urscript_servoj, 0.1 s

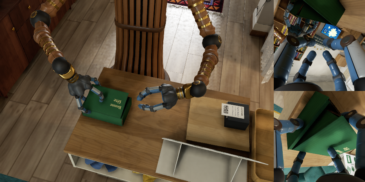R joints 42 61 -81 88 82 -83 -39, 717 -103 936, -7 43 -90, 17 90 41, 94, tips 0 -64 178, 79 -3 181, -2 49 176, -74 0 181. L joints 63 40 -72 89 106 -66 -84, 738 161 1010, 26 -92 -27, 15 32 -94, 32, tips 0 26 178, 26 0 179, 0 -25 178, -26 0 179. Torso joints 401. Base. Camera 1537 283 2119, -61 -11 -78, -19 98 1
servoj([0.7285, 1.0622, -1.4149, 1.5357, 1.4247, -1.4425, -0.6799]) # right
rq_move(132) # right
set_thumb([0.000, -0.064, 0.178]) # right
set_index([0.079, -0.003, 0.181]) # right
set_middle([-0.002, 0.049, 0.176]) # right
set_ring([-0.074, 0.000, 0.181]) # right
servoj([1.0959, 0.7002, -1.2569, 1.5581, 1.8454, -1.1561, -1.4593]) # left
rq_move(214) # left
set_thumb([0.000, 0.026, 0.178]) # left
set_index([0.026, 0.000, 0.179]) # left
set_middle([0.000, -0.025, 0.178]) # left
set_ring([-0.026, 0.000, 0.179]) # left
set_torso([0.401])
set_base([0.000, 0.000, 0.0000])

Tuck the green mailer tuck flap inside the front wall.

servoj([0.7239, 1.0654, -1.4173, 1.5337, 1.4229, -1.4458, -0.6776]) # right
rq_move(152) # right
set_thumb([0.000, -0.060, 0.178]) # right
set_index([0.069, -0.002, 0.181]) # right
set_middle([-0.001, 0.043, 0.175]) # right
set_ring([-0.065, -0.001, 0.181]) # right
servoj([1.0971, 0.7151, -1.2594, 1.5618, 1.8400, -1.1669, -1.4488]) # left
rq_move(213) # left
set_index([0.026, 0.000, 0.178]) # left
set_middle([0.000, -0.026, 0.179]) # left
